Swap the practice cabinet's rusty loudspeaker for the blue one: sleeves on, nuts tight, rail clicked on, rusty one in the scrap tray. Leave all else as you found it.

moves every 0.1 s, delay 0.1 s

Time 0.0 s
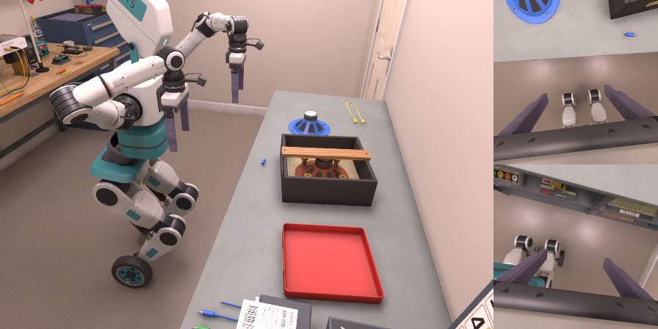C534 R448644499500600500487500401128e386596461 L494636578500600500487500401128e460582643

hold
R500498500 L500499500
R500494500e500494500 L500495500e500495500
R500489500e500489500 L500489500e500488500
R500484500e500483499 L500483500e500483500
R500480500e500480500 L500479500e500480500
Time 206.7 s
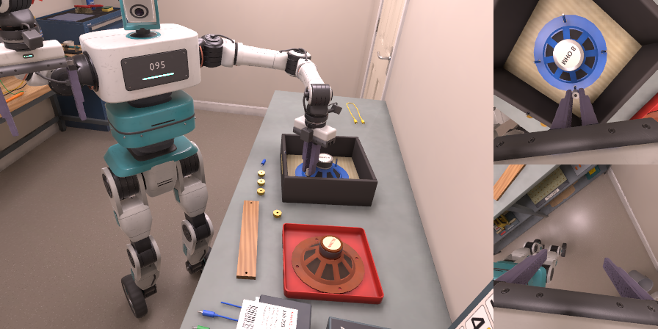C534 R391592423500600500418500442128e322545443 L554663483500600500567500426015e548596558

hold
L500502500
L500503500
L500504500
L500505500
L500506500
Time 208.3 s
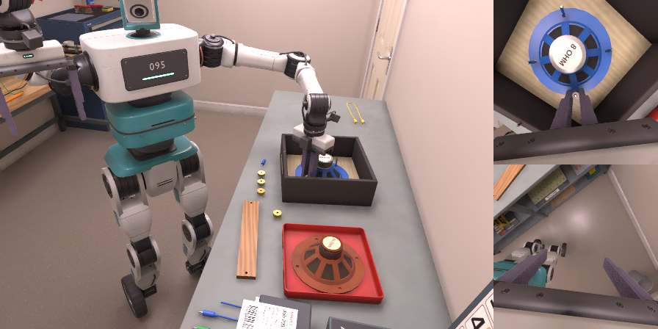C534 R391592423500600500418500442128e322545443 L554671483500600500567500426015e547598557

L500505500
L500504500
L500502500500500500511
hold
L500500500
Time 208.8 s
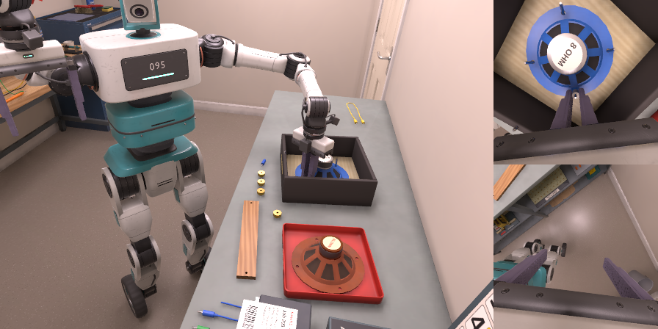C534 R391592423500600500418500442128e322545443 L554673483500600500567500426015e547599557

hold
hold
hold
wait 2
L500486500
L500470501500500500503
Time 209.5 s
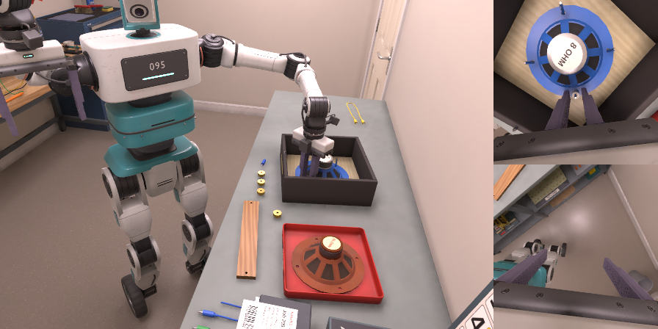C534 R391592423500600500418500442128e322545443 L554670483500600500567500426026e547598558

L502454504500499500500
L505447510500496500500
L513457526500491500500
L521474543501487501500
L526489553501484501500
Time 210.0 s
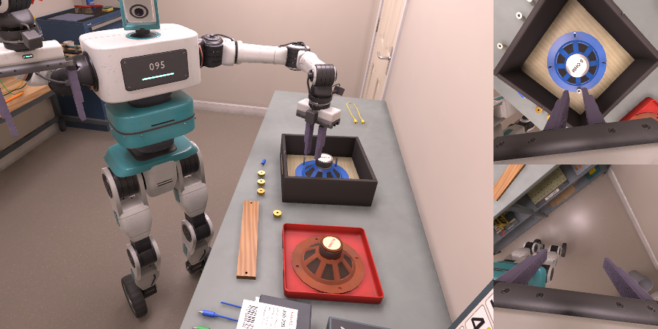C534 R391592423500600500418500442128e322545443 L561648497500600500577500437029e547591568

L527497556500483500500
L527500557500483500500
L527500557501483500500
L527500557501483500500
L528501557500483500500
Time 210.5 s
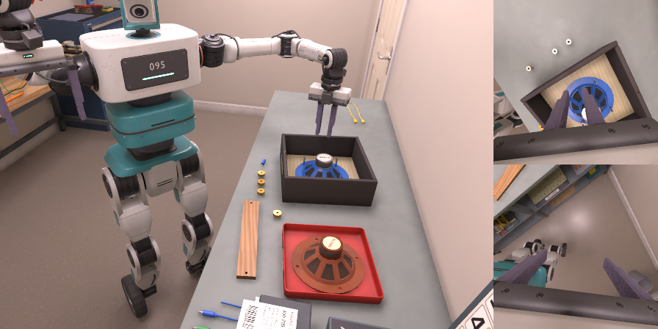C534 R391592423500600500418500442128e322545443 L574647525500600500592500462029e540587592

L527507556500483500500
L525516551500483500500
L518533535501484500500
L510547519501486500500
L503545507501492499500
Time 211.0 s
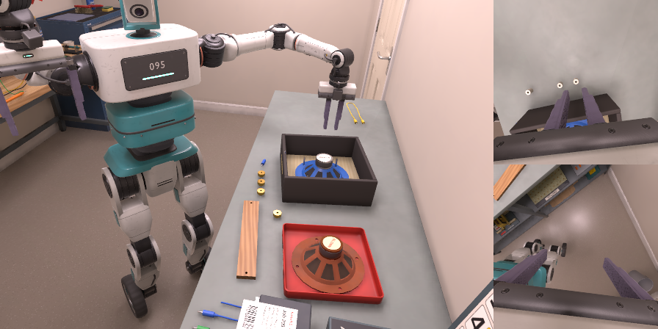C534 R391592423500600500418500442128e322545443 L585661548499600500600501491029e534584601

L500533502500497499500
L500516500
L500505499
hold
hold
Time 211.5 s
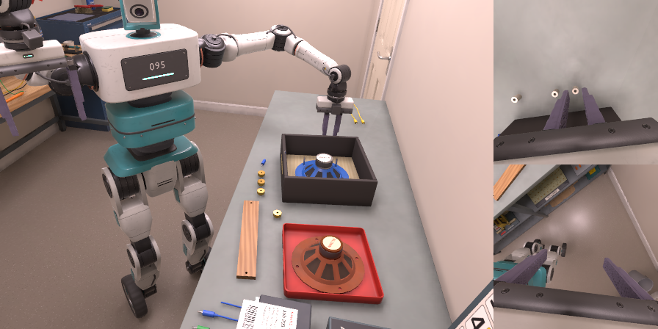C534 R391592423500600500418500442128e322545443 L585670548500600500600500494029e534585601

L500509500500500500497
L500518500
L499518500
L500511499
L500505500
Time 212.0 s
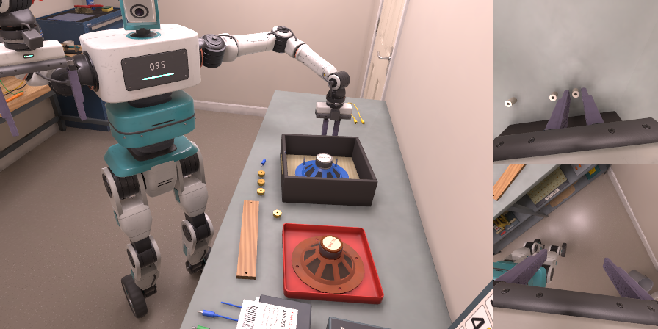C534 R391592423500600500418500442128e322545443 L585677548500600500600500494026e535586599

L500503500
hold
hold
L500500500500500500486
hold
hold
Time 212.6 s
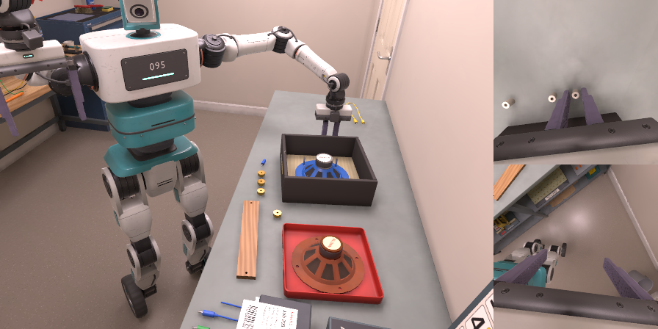C534 R391592423500600500418500442128e322545443 L585677548500600500600500494016e535586599

hold
hold
hold
L500487500
L500471500500499500500
L500456500500495500500
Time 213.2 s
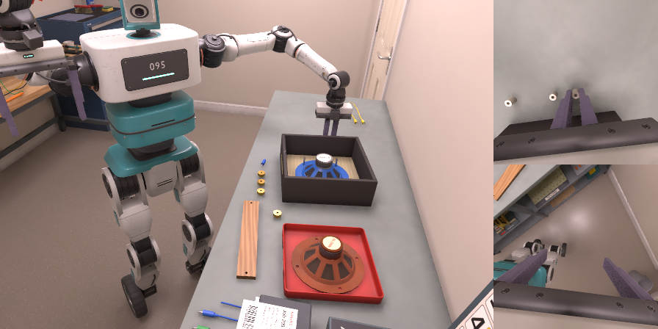C534 R391592423500600500418500442128e322545443 L585669548500600500600500496015e534585601

L499447497500491500500
L499448484500487500500
L499457469500484501500
L499475453501482501500
Re501500500 L499491443501482500500e523510458
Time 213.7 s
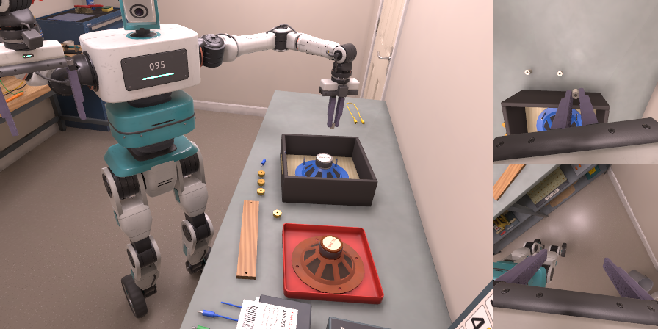C534 R391592423500600500418500442128e322545443 L584648535500600500598500520015e538586594

L498499439500482500500
L498499438499482499500
L497501439500481500500
L498501439500481500500
L499503439499483499500
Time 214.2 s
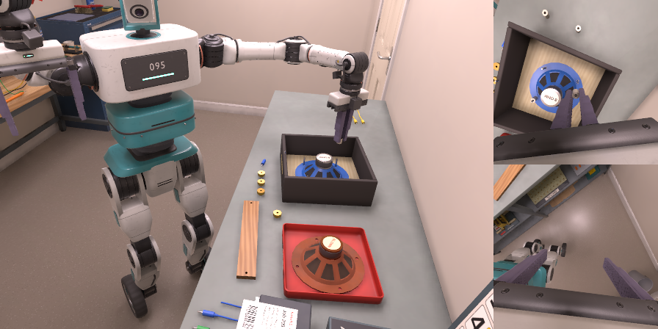C534 R391592423500600500418500442128e322545443 L584648502499600501585501553015e548590567

L498508442499484499500
L499523455500489499500
L500536470500494499500
L500534486
L500524497
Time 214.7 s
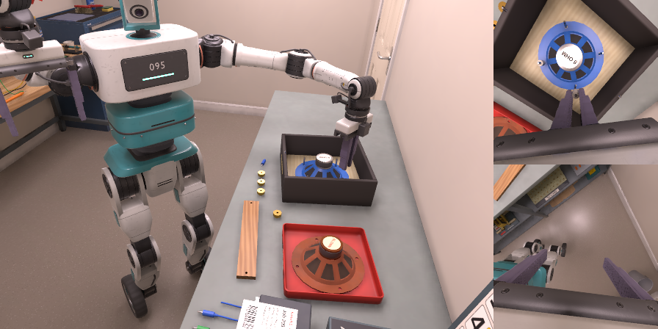C534 R391592423500600500418500442128e322545443 L583661481500600501574500567015e547595547

L500512501
L500504501
hold
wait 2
L500501500
L501503500
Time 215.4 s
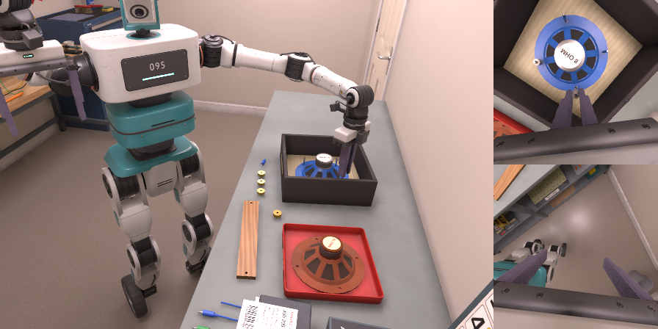C534 R391592423500600500418500442128e322545443 L583663481500600500574500567015e547596547

L501505500
L500506500
L500506500
L500505500
L500505500
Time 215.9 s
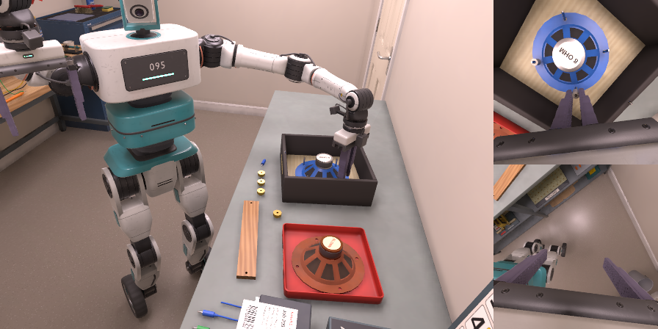C534 R391592423500600500418500442128e322545443 L583666481500600500574500567015e547597547

L499506500
L500506500
L500506500
L500506500
L500506500499500500500
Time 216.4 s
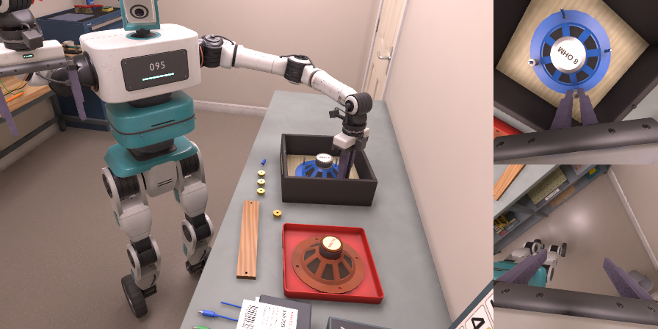C534 R391592423500600500418500442128e322545443 L583670481500600500574500567015e547599547

L500505500
L500505500
L500506500
L500505500
L500503500
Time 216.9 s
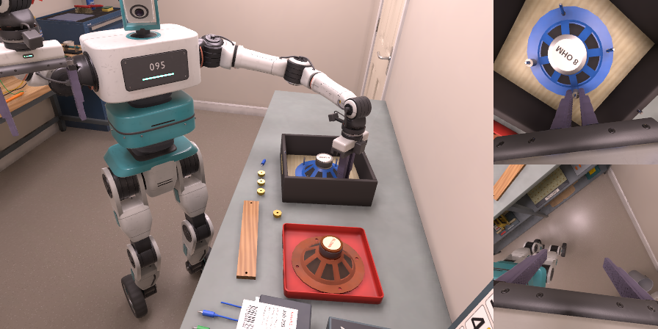C534 R391592423500600500418500442128e322545443 L583672481500600500574500567015e547600547

L500501500500500500511
L500501500
hold
hold
hold
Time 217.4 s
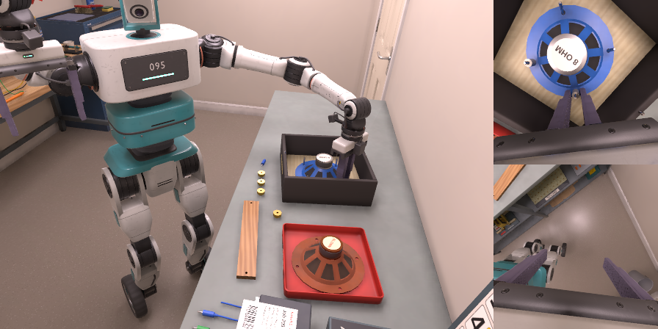C534 R391592423500600500418500442128e322545443 L583673481500600500574500567026e547600547

hold
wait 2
L500486500
L500471500
L500456502500499500500
L499449509500497500500
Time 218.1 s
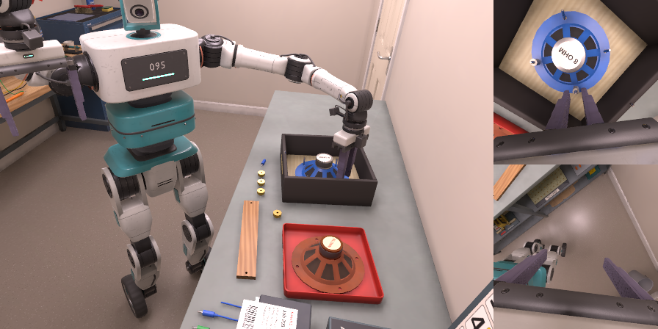C534 R391592423500600500418500442128e322545443 L583662482500600500574500567026e547596548

L496456526500491500500
L493470544500486501500
L491486556500484501500
L490496560501483501500
L490501561501483501500
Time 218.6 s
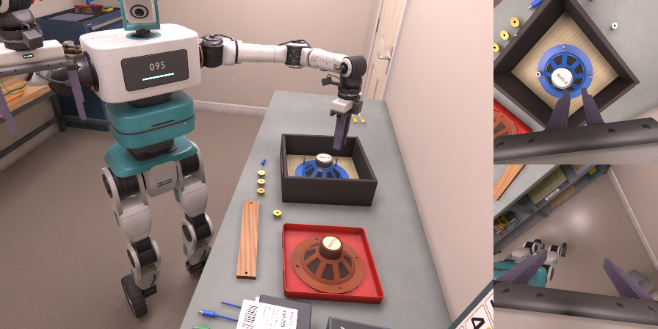C534 R391592423500600500418500442128e322545443 L579647505501600499556500583026e547591572

L490501562500482501500
L490501562500482501500
L490502561501483501500
L490508559501483501500
L491517553500483501500e472488540
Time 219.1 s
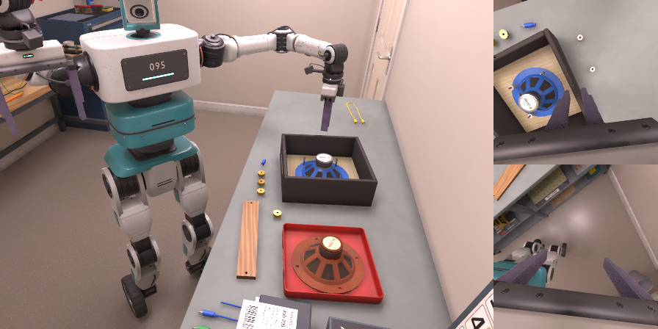C534 R391592423500600500418500442128e322545443 L573650541500600500522500597026e533584602

L494534537500484501500e480494525
L497547519500486500500
L499544507501491500500
L500531502
L501516500
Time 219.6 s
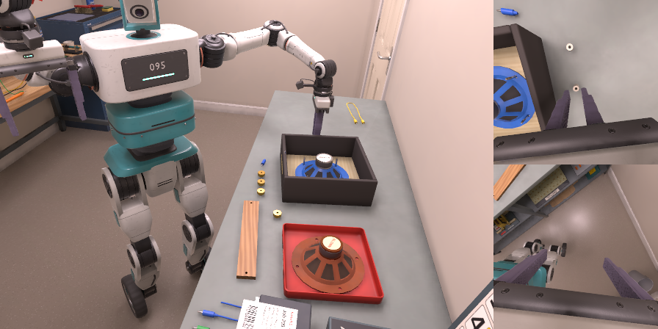C534 R391592423500600500418500442128e322545443 L572669548500600500505500600026e529582607

L500505500500500500500
hold
hold
L500510500
L500519500
L500517500
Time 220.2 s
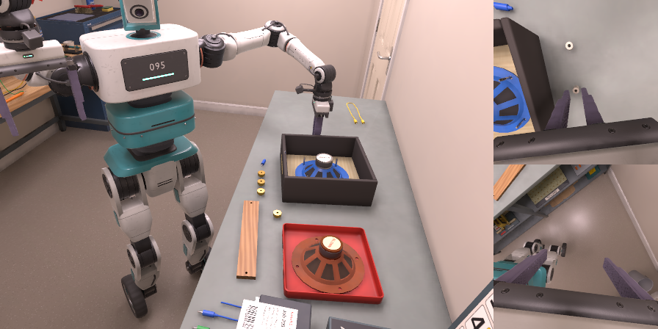C534 R391592423500600500418500442128e322545443 L572674549500600500505500600026e530583606

L500510500
L500506500
hold
L500501500
L500500500500500500486
